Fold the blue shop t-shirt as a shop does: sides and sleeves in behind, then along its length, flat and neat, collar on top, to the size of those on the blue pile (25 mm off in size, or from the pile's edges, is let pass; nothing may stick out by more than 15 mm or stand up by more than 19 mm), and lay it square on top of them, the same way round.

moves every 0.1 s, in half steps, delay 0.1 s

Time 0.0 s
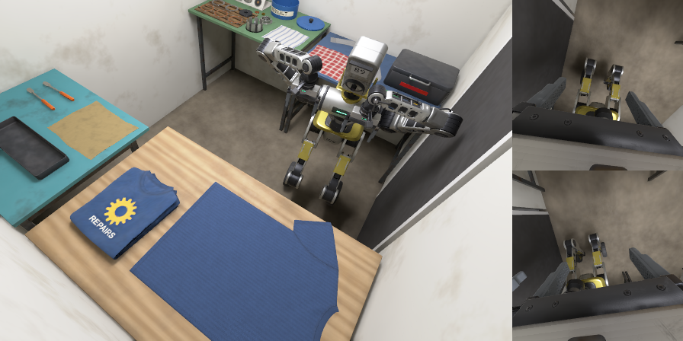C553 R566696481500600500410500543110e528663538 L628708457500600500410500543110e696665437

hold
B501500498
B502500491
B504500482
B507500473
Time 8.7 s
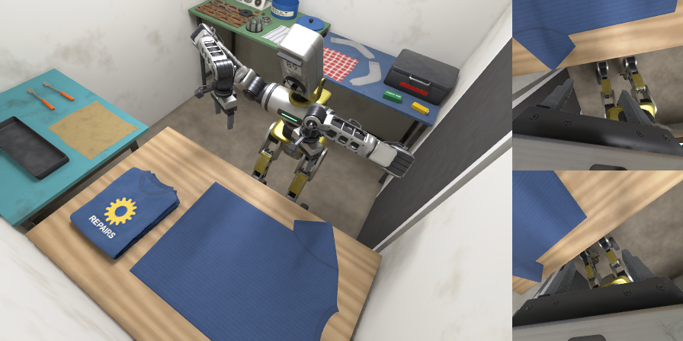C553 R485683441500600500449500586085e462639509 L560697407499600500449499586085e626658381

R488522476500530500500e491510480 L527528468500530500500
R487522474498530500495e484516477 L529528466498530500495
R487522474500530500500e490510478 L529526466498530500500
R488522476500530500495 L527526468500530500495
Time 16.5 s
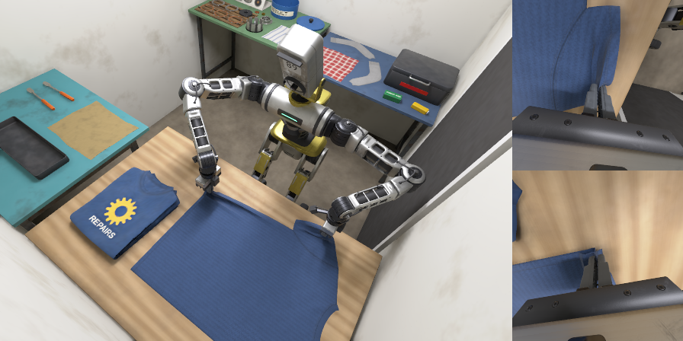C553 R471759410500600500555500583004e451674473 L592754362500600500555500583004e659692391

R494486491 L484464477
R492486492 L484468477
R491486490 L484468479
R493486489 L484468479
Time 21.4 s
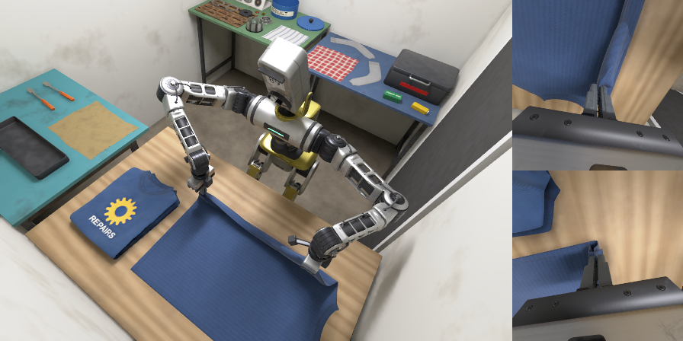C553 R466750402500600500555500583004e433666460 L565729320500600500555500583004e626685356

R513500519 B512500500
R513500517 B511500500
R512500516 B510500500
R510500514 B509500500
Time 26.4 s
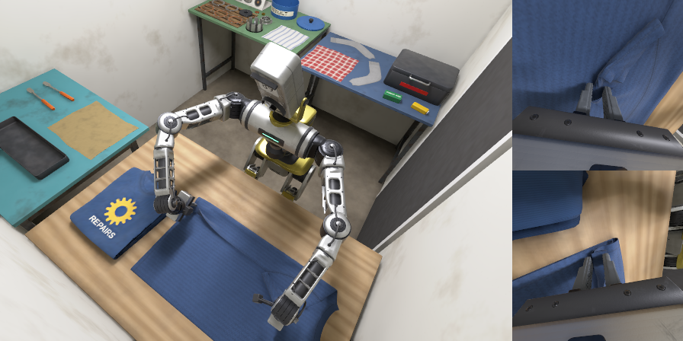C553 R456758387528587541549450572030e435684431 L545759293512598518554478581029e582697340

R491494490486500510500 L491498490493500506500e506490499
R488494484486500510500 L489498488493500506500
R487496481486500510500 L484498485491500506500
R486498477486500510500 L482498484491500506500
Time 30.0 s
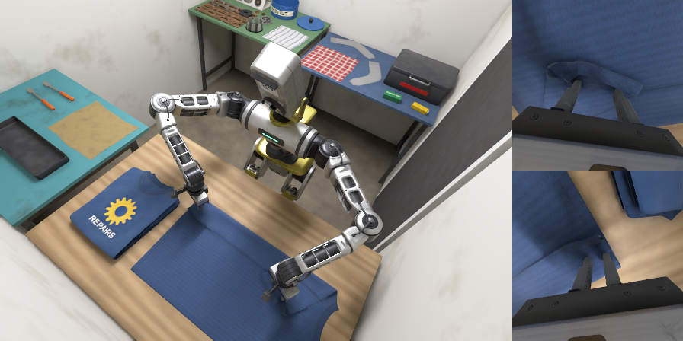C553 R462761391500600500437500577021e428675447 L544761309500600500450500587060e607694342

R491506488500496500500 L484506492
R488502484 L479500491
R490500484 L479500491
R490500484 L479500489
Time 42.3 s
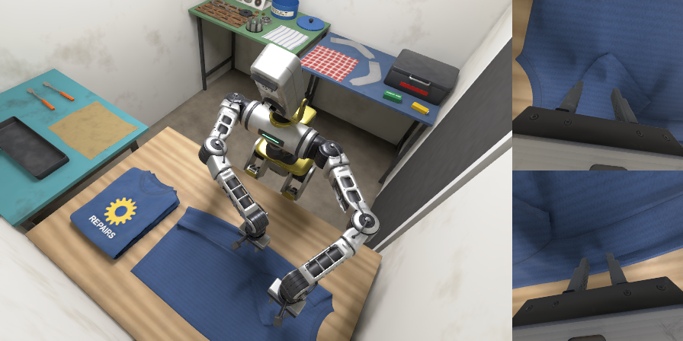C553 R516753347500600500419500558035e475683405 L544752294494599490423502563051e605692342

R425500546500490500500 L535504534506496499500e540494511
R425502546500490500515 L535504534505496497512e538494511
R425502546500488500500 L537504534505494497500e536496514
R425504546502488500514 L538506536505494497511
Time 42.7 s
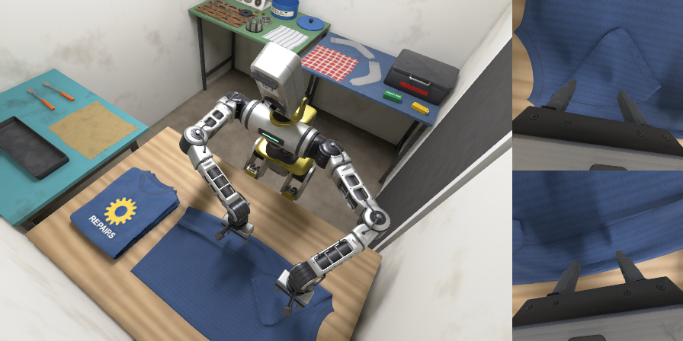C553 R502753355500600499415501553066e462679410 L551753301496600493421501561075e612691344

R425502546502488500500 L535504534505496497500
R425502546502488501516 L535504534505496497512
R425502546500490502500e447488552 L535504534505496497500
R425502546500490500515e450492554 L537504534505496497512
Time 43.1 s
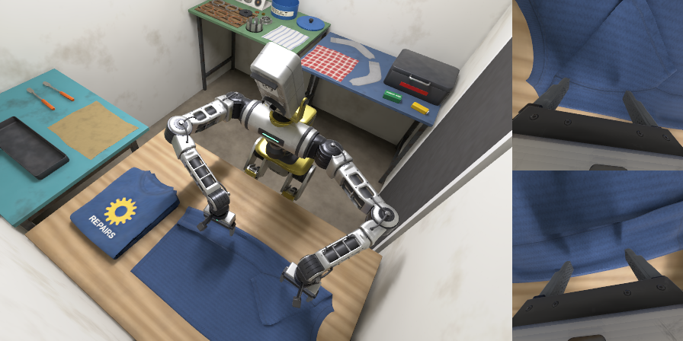C553 R483753366500600499410500544096e444677423 L559754309499600497418501558098e621692348

R425502546502488500500e451496558 L535504534506496499500
R430504542502488500500 L533504533504496499500
R457512525 L522514521503498497500
R484522508 L508520508
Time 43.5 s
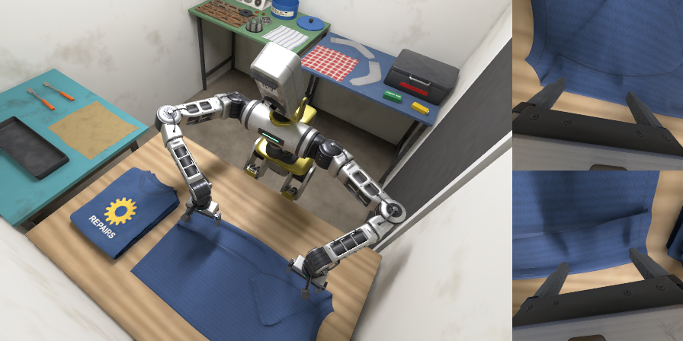C553 R469754373500600500407501537110e436677432 L565755316500600499417500556110e627692352

R496528501 L502524501
R498528500 L502524501
R498528500 L500524502
R498526500 L500522502
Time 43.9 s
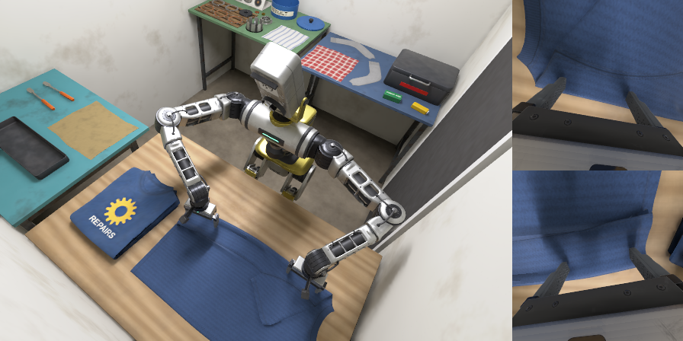C553 R468760374500600500407500537110e435679433 L566760316500600500417500556110e628693352

R500516500 L500514500
L500504500
hold
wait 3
R500502500 L500506500
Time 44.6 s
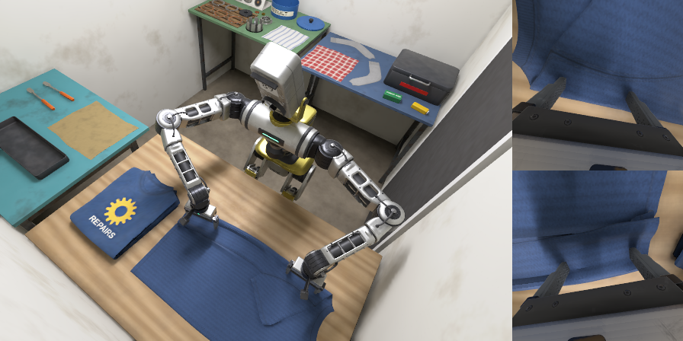C553 R468763374500600500407500537110e435681432 L566762317500600500417500556110e627694352

R500504500 L500512500
L500514500
L500512500
hold
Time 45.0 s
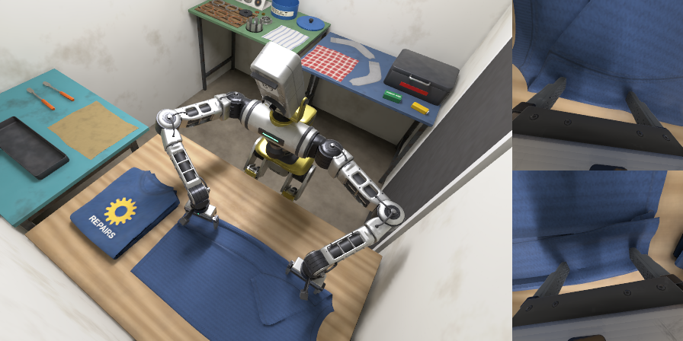C553 R468763374500600500407500537110e435681432 L566763317500600500417500556110e627694352

R500504500 L500508500
R500504500500500500500
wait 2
R503502503 L503508503
R512502516503504497500 L512508514503498497500
R519502526507508494500 L518506524505498497500
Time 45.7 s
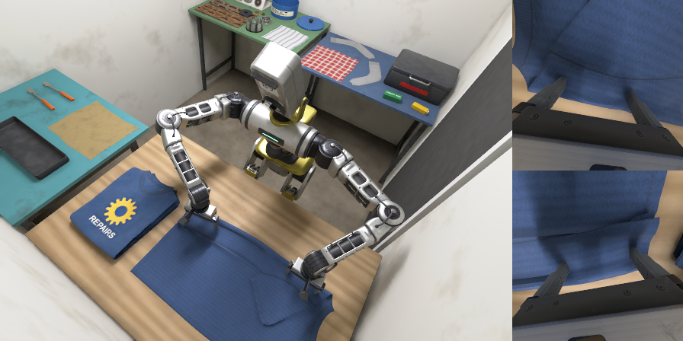C553 R468763374500600500407500537110e435681432 L566763317500600500417500556110e627694352

R520502530507508494500 L522506530507500496500
R522502530507508494500 L524506529509500494500
R522502530507508494500 L524506529509500494500
R522502530507510494500 L522504530507500494500
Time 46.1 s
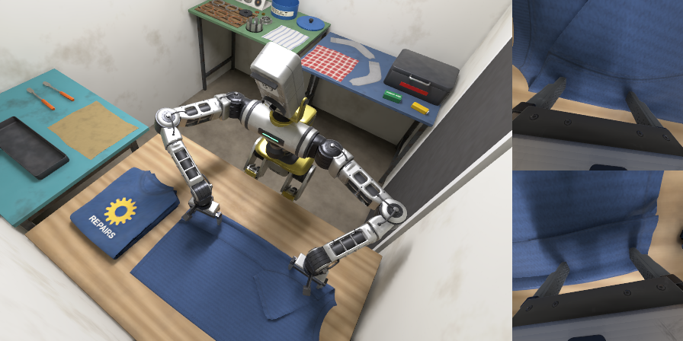C553 R473763381503600505410501543110e434681434 L570763323503600505416500555110e631694354

R522502532507510494500 L522504532507500494500
R522500532507508494500 L522504530509500494500
R522500530509508494500 L521504528509500494500
R522500530509508496500 L523504527509500494500
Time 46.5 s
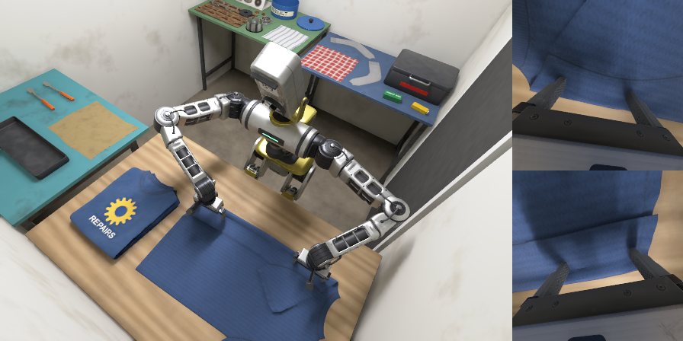C553 R477762387506599509413501548110e433681435 L574763329506599509416500555110e634694357

R522500530507508496500 L524502529509500494500
R522500530507510496500 L522502530507502494500
R520500530507510494500 L522502530507502494500
R519498528507508496500 L521502528507500496500
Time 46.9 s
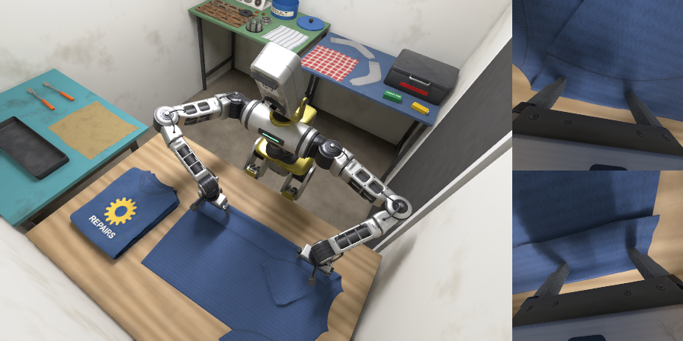C553 R481762394510598515416500554110e432681437 L578763334510599514417500555110e637694359

R521498528507504496500 L521502528509500496500
R518498524505502497500 L518502524507500494500
L510502514
hold
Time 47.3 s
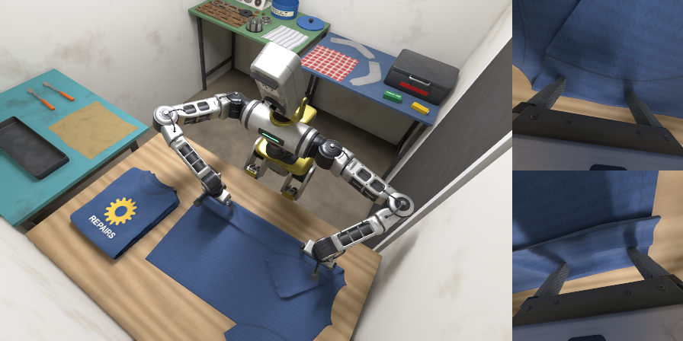C553 R485762399512597519418500557110e431682437 L582763339512598518416500555110e638694361

L502502501
hold
R500502500 L502502501
R502506501 L502504501502502500500
R502510501 L502506501
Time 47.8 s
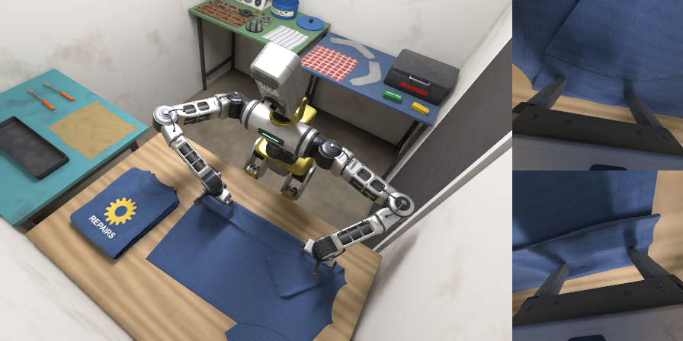C553 R485762399513597519418500557110e431682438 L582763340512597519416500555110e638694361

hold
R503506505502500500500 L503506505
R510506516503500497500 L510506514503500497500
R519504526507500496500 L518504522507500496500
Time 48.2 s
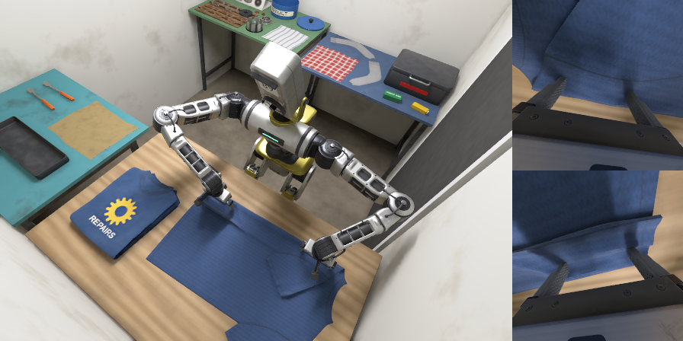C553 R485763400513597519418500557110e431682438 L582763340513597519417500555110e639694361

R522502530507500496500 L521502526507502496500
R522500530507500496500 L519500526507502496500
R520500530507502496500 L519500526507500494500
R520498530505500497500 L518500524505500495500
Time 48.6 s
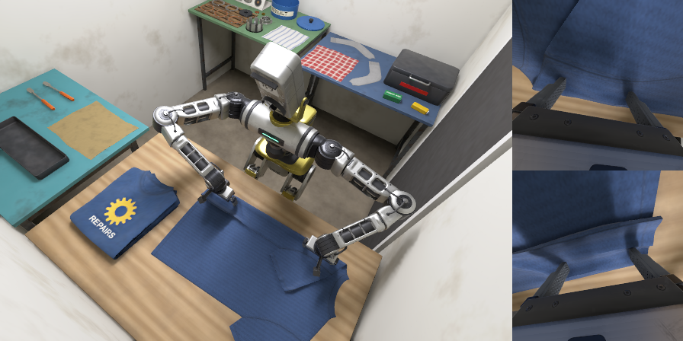C553 R489762405515596522418500557110e431683438 L586762345515596523417500556110e641694363

R519498528505500497500 L516500525505500497500
R519498528505500497500 L516498525505500497500
R519498528507500496500 L518498524507500496500
R519496526507502496500 L518498522505500497500
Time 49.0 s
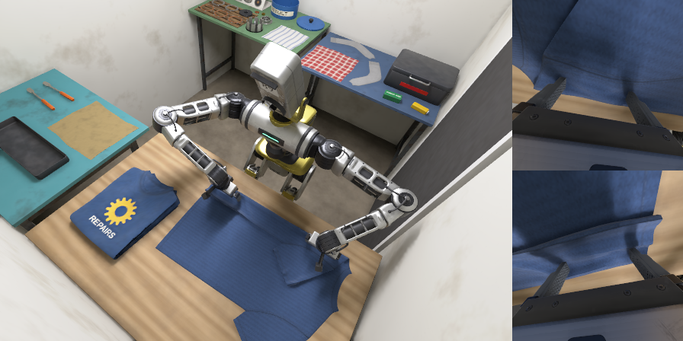C553 R493762411517595526418499557110e430683439 L589762350518595526417500556110e643693366

R519496526505502497500 L516498523505500497500
R519498526505500497500 L516498523505500497500
R519498526505500497500 L518500524505500497500
R519496526505500497500 L518504524505500495500
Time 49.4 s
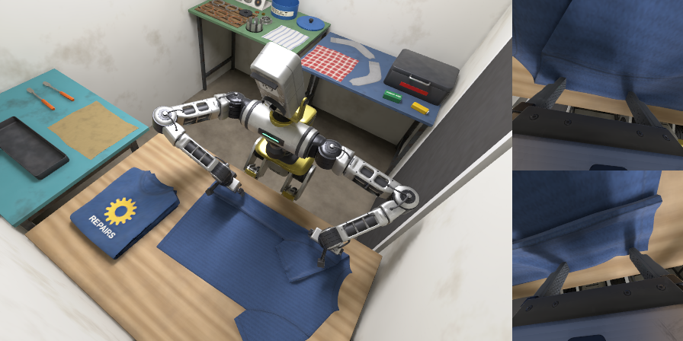C553 R497761417520593530419499558110e430684439 L593762355520593530417500556110e645693368

R519496526505502495500 L519506526505500495500
R518496524505502495500 L519506526505500497500
R519496526505500497500 L518504524505500497500
R519496526505500497500 L518500524507500496500
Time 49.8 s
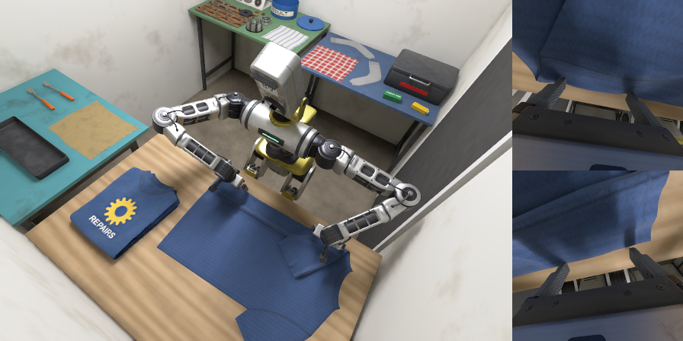C553 R501760423523591534419499559110e430685439 L597762361523591534417500556110e647693371

R519496526505500497500 L516498523507500496500
R516496525505502497500 L516496523505500497500
R519500526505502497500 L516496523505500497500
R516502525505500497500 L515498519
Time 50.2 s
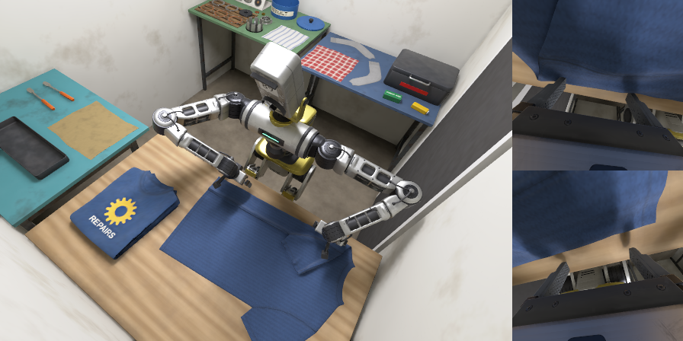C553 R505759429525589537419498559110e430686439 L600762366526589537417500556110e649692374

R510502514 L506498509504500499500
L500500502
hold
hold
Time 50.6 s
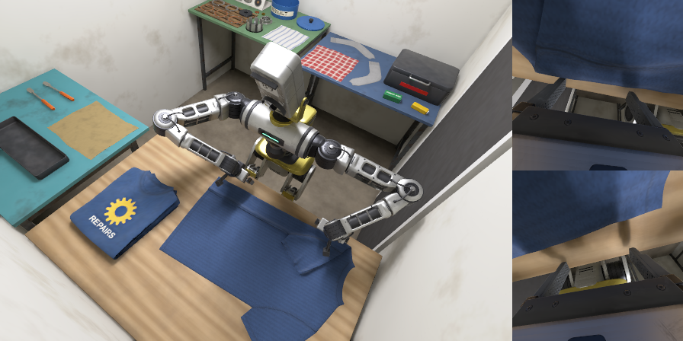C553 R507760432527588539419498559110e430687439 L602761368527588540417500556110e650692375

hold
R484480479494494501500 L496476493494496501500
R471462458490488500500 L490458484490492502500
R464472447492488500500 L485468475490492500500
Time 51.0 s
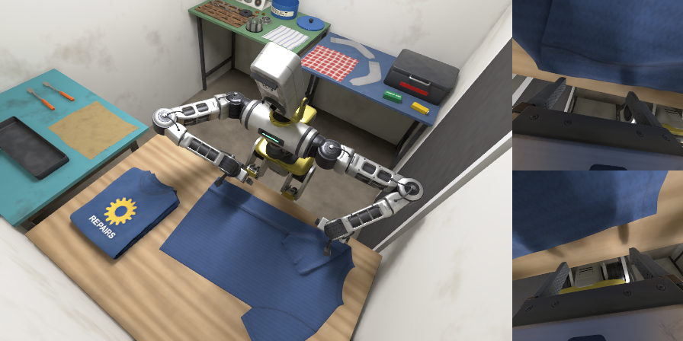C553 R505757429525589538418499557110e430686439 L601758367525589538416501554110e650691376

R463494443496490499500 L481490466494492500500
R464506439495490497500e504500493 L480500460498494499500
R467508442495492497500 L483502463498494499500
R478516462 L490512478
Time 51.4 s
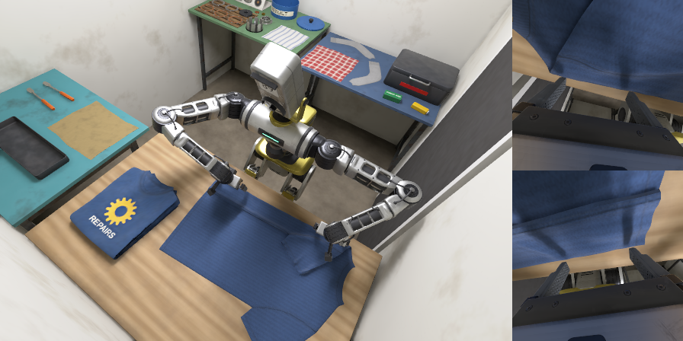C553 R497755416524590536413503550110e430684440 L598755360524590536413503550110e648692373

R490524486 L496524491
R497530497 L497530497
R497528497 L498528499
R500516498 L500516498
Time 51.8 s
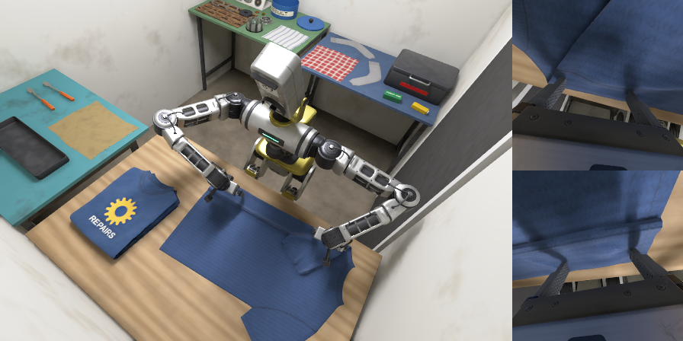C553 R495760413524590535413504549110e430687438 L596760358524591535413504549110e646693370

R500504500
R500502500
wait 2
L500502502
R502504500 L500504502
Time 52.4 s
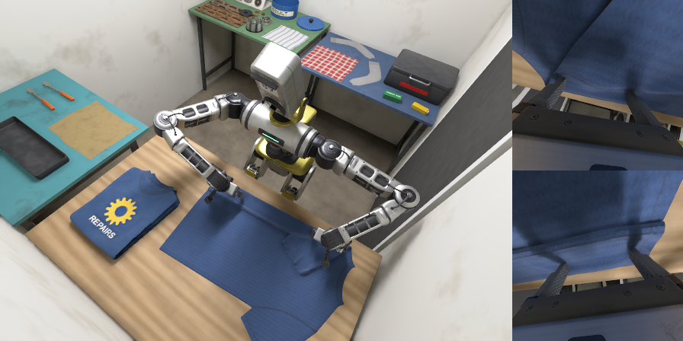C553 R495762413523591535413503549110e430688438 L596762357523591535413504549110e646693369

R502506501
L502506501
hold
hold
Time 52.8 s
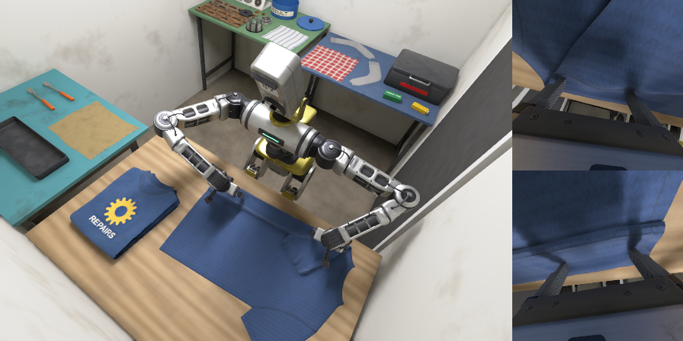C553 R495762413523591536413503549110e431688437 L596762358523591535413503549110e646693369

hold
hold
L502506501
R502506501
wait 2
R500508502500498500500 L502508501500500500500
R503510503502498501500 L503510503502500501500
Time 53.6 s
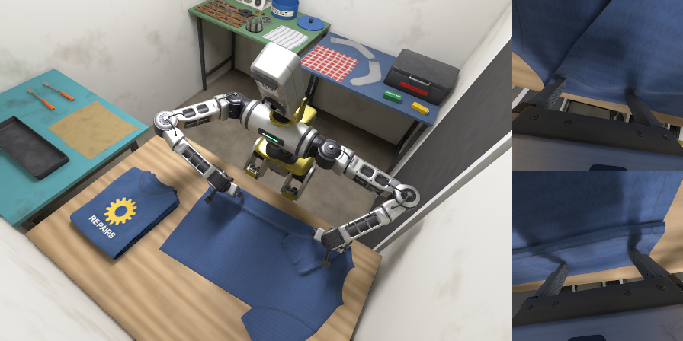C553 R495762413522591536412502548110e431688437 L596762358522591536413502548110e646693370

R509508510 L506510507
R513508519500502498500 L510508514
R517508527 L513508517501502498500
R517506529500504498500 L513508517501504498500
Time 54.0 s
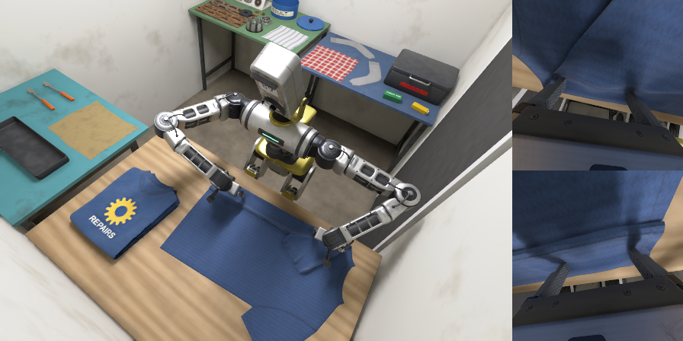C553 R497762416521591536413500549110e431688436 L597762359521591536413500549110e648693371

R517508529 L513508517
R517508529 L515508519500504498500
R519506528501504498500 L515508517
R519506526 L513508517501504498500
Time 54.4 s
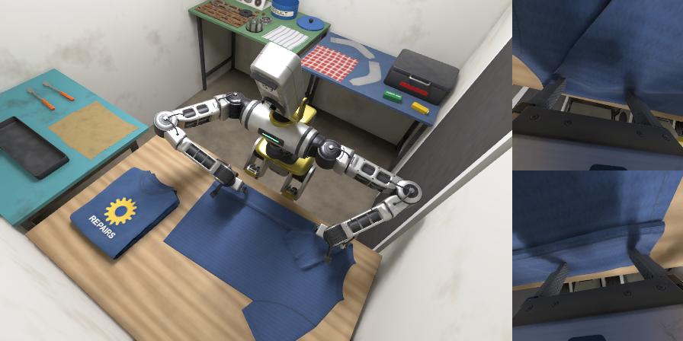C553 R500762420521591536413500550110e431688437 L599762362521591535414500551110e649692373

R517508527500504498500 L513508517
R517508529500504498500 L515508519
R517506529e499500502 L515508519500504498500
R517506529501504498500 L513508517
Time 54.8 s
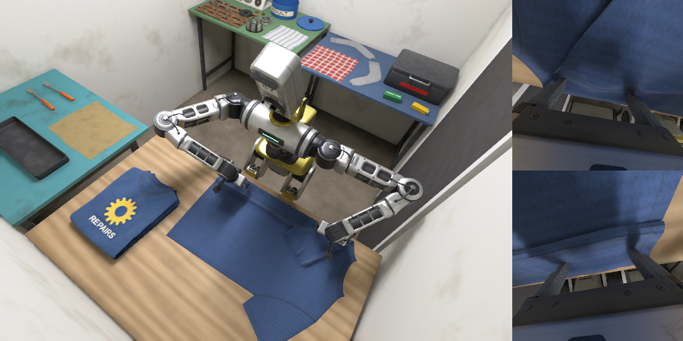C553 R503762425522591535415500552110e430688438 L601762365522591535415500552110e650691376

R519508528 L513508517501504498500
R517506529500504498500 L513508517
R517506527 L513508517501502498500
R516506525501502498500 L513508517500504498500
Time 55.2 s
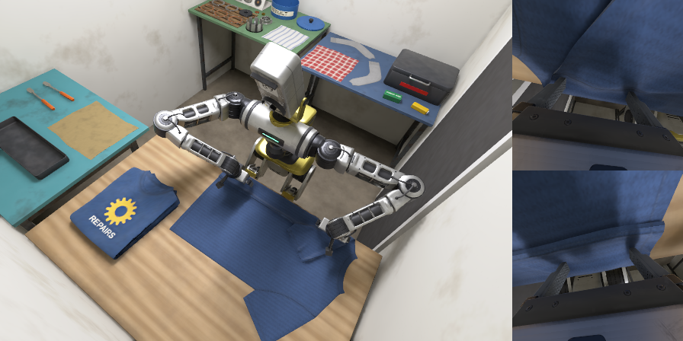C553 R506762431523591535416500554110e431688438 L603762368523591535416500554110e652690378

R513506517501502498500 L509508512
hold
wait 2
R503504503 L505504503
R503502503 L505502503
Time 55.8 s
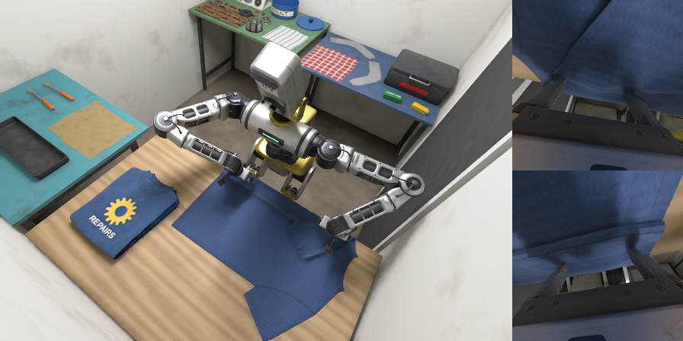C553 R507762433523591535416500555110e431688437 L604762370523591534417500556110e653690380

R501500504 L503500503
R500498502 L502498501
R497498495 L497498497
R493500489 L493500489
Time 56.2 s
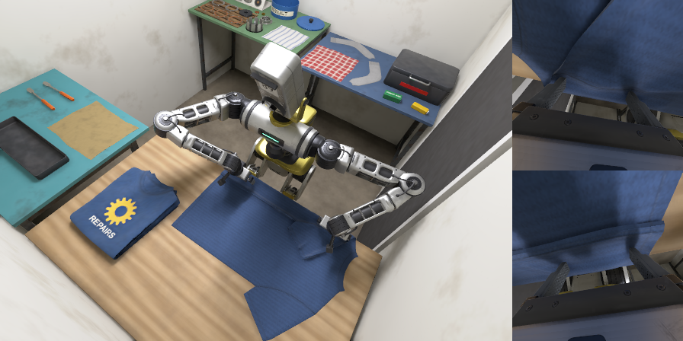C553 R508762433524591535417501555110e430688438 L604762370524591534417501556110e653690380

R490500486 L490502486
R490500486 L490500486
R490500486 L490500486
R490502486 L490502484
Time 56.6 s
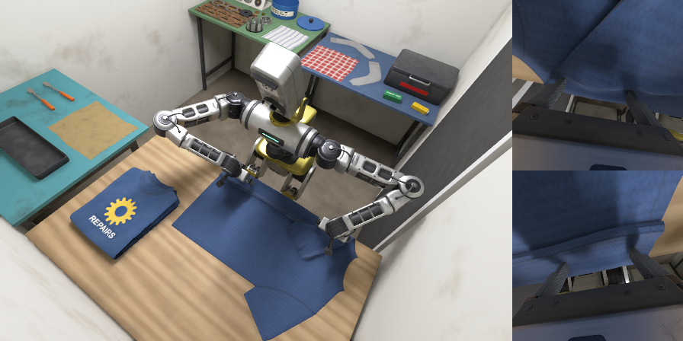C553 R506762431524591535417501555110e430688438 L603762367524591534417501556110e652691378

R488502486 L488502484
R490500486 L488500486
R494500491
hold
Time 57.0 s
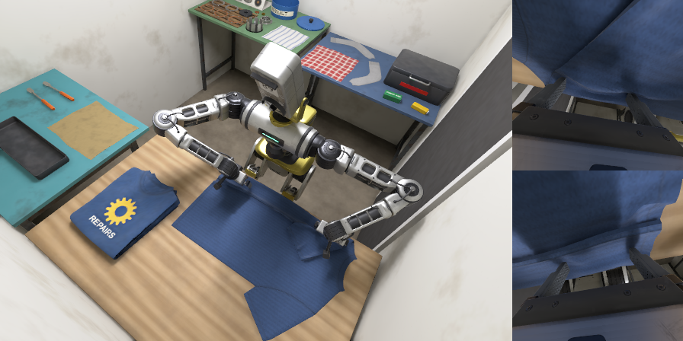C553 R504762428524590535417501555110e430688439 L600762364524591535417501556110e650691374

hold
hold
R500504500 L497478497497500503500
R500506500 L491458490492500508490
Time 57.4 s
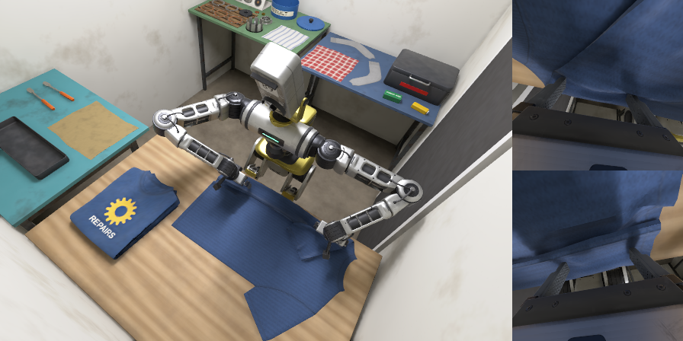C553 R504762427524591535417501555110e430688439 L600761364524591534417501556110e650692374

R500506500 L470468481488500511477
R500506500 L448490474486500512463
R500506502500504500500 L438502468486500510500
R503506505500506500500e497494503 L438504468484500510477
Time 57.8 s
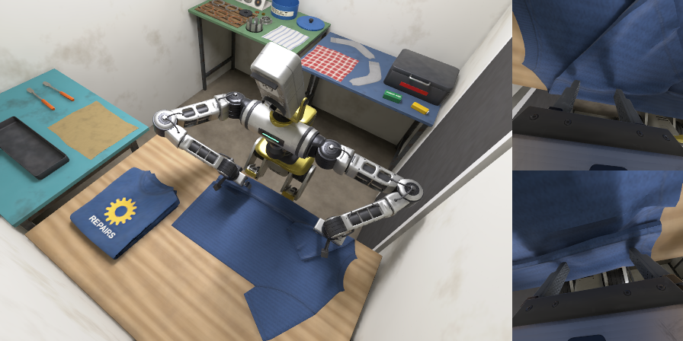C553 R504762427524590535417500555110e430689439 L592756359517595525417500556063e649691374

R504506507500506500500e499498502 L437504470484500512500
R506506507500508500500e495500505 L441504471486500510500
R506506507500508500500 L462512481491500506500
R504506507500508500500 L485522491
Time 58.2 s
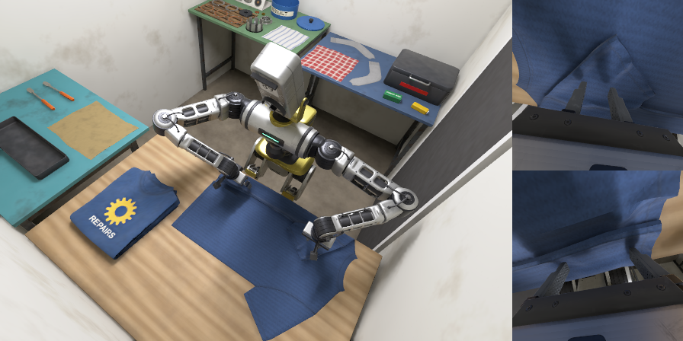C553 R504762428525591534420500560110e430688439 L580757352511598515417501556040e643693366

R506506509500508500500 L497528497
R506504509500506500500 L497526495
R504494507 L494516491
R501482506 L493504489
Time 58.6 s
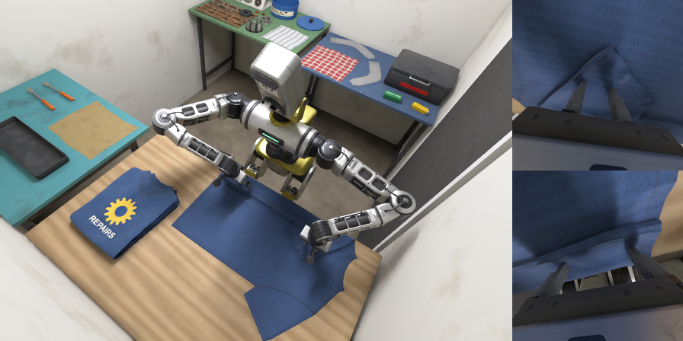C553 R505762429526591532423500563110e429687440 L579762351510598514417500556040e641695364

R500476502 L491500488
R497474497500502500490 L490500486
R482474484495506505500 L490500486
R466476469488512511482 L491498488
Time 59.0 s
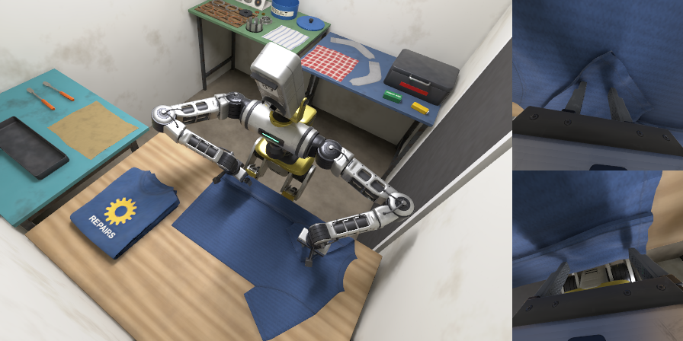C553 R504757429526591532424500564100e429685442 L577762348510598514417500556040e639695362

R460478463485514514500 L493482489497504503500
R457478461485514514490 L493466489493508506500
R457476461487514514500e499468521 L494458491493512506500
R462478462489512513500 L494462493493512504500
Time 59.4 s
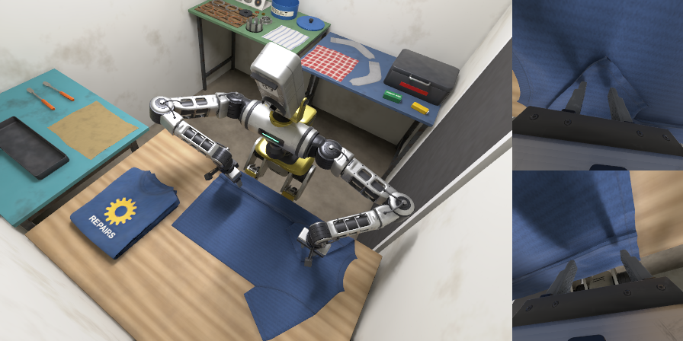C553 R496752421520596519431500572080e427679447 L575757346508599511419500559040e639695361

R476488477492508510500 L497478497
L500492498
hold
hold
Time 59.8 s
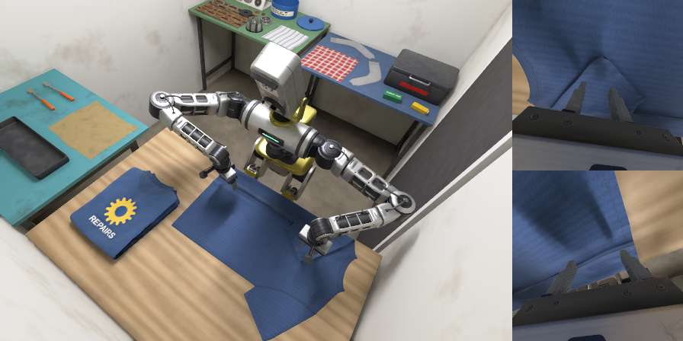C553 R492749417515598513434500575080e427675449 L575753345507599508422501562040e640694362

hold
B502500500
B504500500
B506500500
B508500500
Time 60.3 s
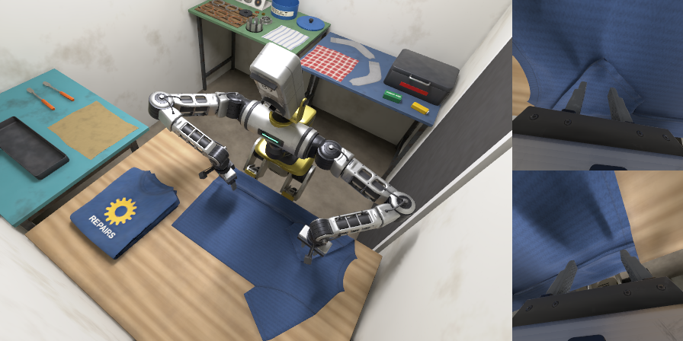C553 R491749416515598513434500575080e426675449 L574753344507599508422501562040e639694361

B509500500
B509500500
B508500500
B507500500
